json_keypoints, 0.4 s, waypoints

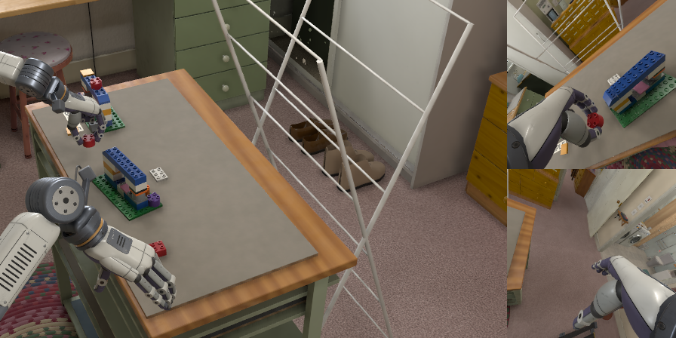R 615 -107 295, 0 0 -100, 100 0 0, 96, tips 15 -12 123, 21 106 124, 4 106 125, -13 107 122, -28 104 102. L 347 543 125, 0 1 -100, -81 -59 -1, 27, tips 15 -25 124, 24 -67 125, 6 -66 126, -10 -41 61, -21 -40 55. Base. Camera 855 -947 1214, -5 79 -61, 100 9 4
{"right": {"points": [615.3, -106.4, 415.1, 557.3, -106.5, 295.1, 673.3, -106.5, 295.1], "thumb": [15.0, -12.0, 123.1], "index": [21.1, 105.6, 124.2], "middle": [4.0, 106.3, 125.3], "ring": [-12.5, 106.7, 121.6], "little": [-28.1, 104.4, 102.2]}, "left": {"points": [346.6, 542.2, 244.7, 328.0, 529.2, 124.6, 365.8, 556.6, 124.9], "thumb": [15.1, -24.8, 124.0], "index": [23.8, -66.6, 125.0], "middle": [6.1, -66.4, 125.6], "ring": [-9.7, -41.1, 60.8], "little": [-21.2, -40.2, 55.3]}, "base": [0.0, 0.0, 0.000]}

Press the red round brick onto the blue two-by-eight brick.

{"right": {"points": [615.5, -106.8, 414.8, 557.5, -106.8, 294.8, 673.5, -106.8, 294.8]}, "left": {"points": [402.7, 508.4, 279.3, 393.3, 496.2, 159.3, 412.1, 521.8, 159.4], "thumb": [15.5, -30.2, 123.4], "index": [23.4, -65.4, 124.4], "middle": [6.1, -62.7, 124.6], "ring": [-9.8, -40.9, 61.1], "little": [-20.6, -39.7, 55.7]}}
